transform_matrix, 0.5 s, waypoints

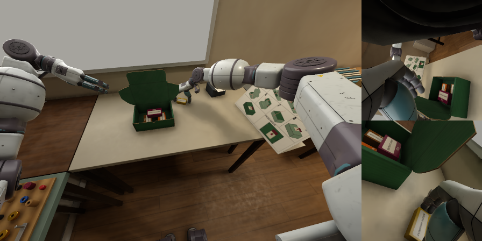R 860 -143 23, 11 -5 -99, 43 90 0, 90, tips 22 3 153, 30 113 155, 6 113 155. L 749 298 258, 35 -50 -79, 62 75 -20, 60, tips 21 -18 153, 30 -98 155, 6 -98 155. Base. Head -10 50. Camera 176 -13 617, 63 -11 -77, -17 -98 0
right matrix: -0.897 0.427 0.112 0.860 0.424 0.904 -0.051 -0.143 -0.123 0.002 -0.992 0.023; gripper: 0.090; thumb: 0.022 0.003 0.153; index: 0.030 0.113 0.155; middle: 0.006 0.113 0.155
left matrix: -0.700 0.624 0.347 0.749 0.423 0.754 -0.502 0.298 -0.575 -0.205 -0.792 0.258; gripper: 0.060; thumb: 0.021 -0.018 0.153; index: 0.030 -0.098 0.155; middle: 0.006 -0.098 0.155
base: 0.000 0.000 0.000
head: -0.174 0.874

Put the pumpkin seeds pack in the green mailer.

right matrix: -0.897 0.427 0.112 0.860 0.424 0.904 -0.051 -0.143 -0.123 0.001 -0.992 0.023; gripper: 0.074; thumb: 0.022 0.010 0.153; index: 0.030 0.104 0.155; middle: 0.006 0.104 0.155
